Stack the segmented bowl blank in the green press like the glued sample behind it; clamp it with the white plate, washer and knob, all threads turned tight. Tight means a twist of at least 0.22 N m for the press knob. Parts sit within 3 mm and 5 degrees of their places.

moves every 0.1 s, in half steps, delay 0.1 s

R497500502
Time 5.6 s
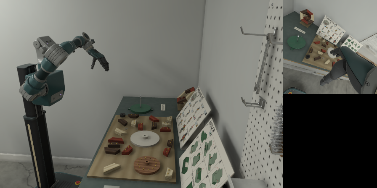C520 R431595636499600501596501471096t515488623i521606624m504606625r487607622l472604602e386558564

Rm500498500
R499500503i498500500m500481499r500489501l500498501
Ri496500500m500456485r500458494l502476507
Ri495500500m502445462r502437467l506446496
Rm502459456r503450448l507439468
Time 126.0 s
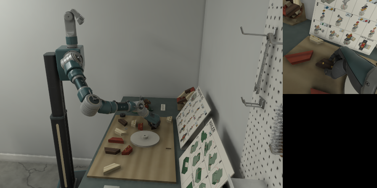C520 R524689604504593537599500489017t515523624i515567625m506544572r490541563l478540557e433623542

R498498501m500500497l501501498
R498486504m500500497r500500497l500500498
R497470507500498500500
R490452518500496500500t501516496m500500497r500501497l500500498e507478489
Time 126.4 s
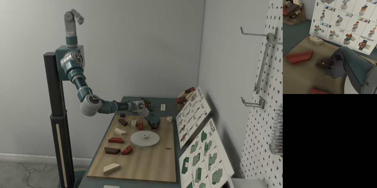C520 R524688604504593537599500489017t515523624i515567625m506544568r490541560l479541554e433623541

R482442532500494500500e507476489
R468448555500488500500m500500497r500501498l500501498
R455466580500484500500
R449478593500480500500
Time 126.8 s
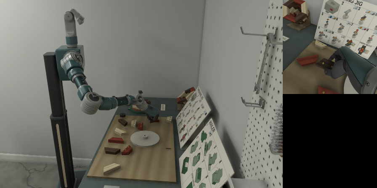C520 R520678611502593538600500494017t515523624i515567625m506544565r490542557l478541552e434619540

R448484594500480500500m500501499r500501499
R448486594500478500500
R446488592500478500500e522514528
R449486593500478500500
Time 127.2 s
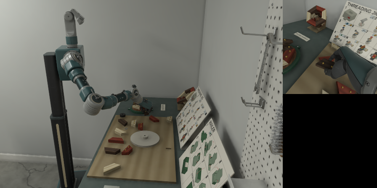C520 R510674631497593537600500509017t515523624i515567625m506544563r490542556l478541551e436623545

R449486593500478500500
R448488594500478500500
R446488592502478499500
R448488591502482499500
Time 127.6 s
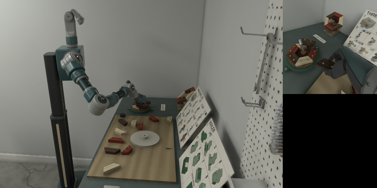C520 R499671651490593536597500526017t515523624i515567625m506545563r490543556l478541551e442628553

R452488589500486500500e525520555
R458492580500488500500e524516554
R467498568500490500500e516516549
R479508550500494500500e508514540
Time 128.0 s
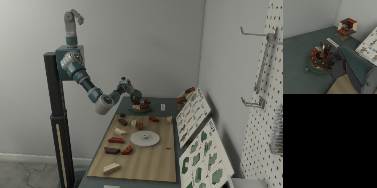C520 R489669670486593535593499537017t515523624i515567625m506545563r490543556l478541551e447632565

R491512534500496500500
R496510517
R497502507
hold
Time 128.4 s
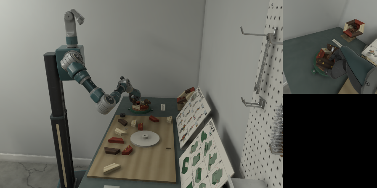C520 R486671678485593535592500540017t515523624i515567625m506545563r490543556l478541551e448635571

hold
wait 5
R502506503
R503510505502498499500
R501514506
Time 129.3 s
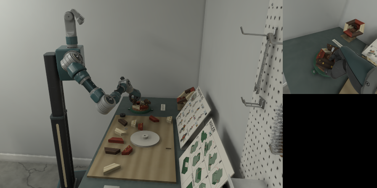C520 R487672678485592535592500540017t515523624i515567625m506545563r490543556l478541551e448635572

R499516503
R499516503
R500512500
R498508501
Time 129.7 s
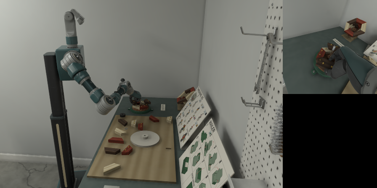C520 R487675678485592535591499541017t515523624i515567625m506545563r490543556l478541551e447636572

R498506501
R498506504
R497506502
R498508501
